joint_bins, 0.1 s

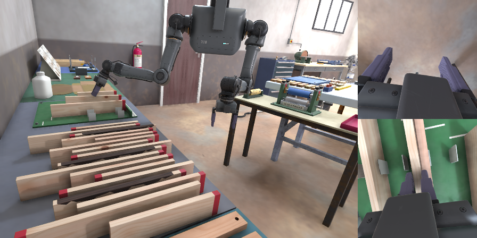R joints 19 6 96 97 0 -78 -42, 149 -759 108, 26 -42 -87, -85 -53 0, 17. L joints 11 -6 -23 91 -2 -104 26, 461 53 96, 0 0 -100, 0 -100 0, 94. Torso joints 611. Base. Camera 1475 -131 489, -93 -4 -35, -7 99 7

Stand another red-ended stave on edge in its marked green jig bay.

128 128 128 127 128 129 128 0 128 128 128 128 128 128 128 255 128 128 128 128
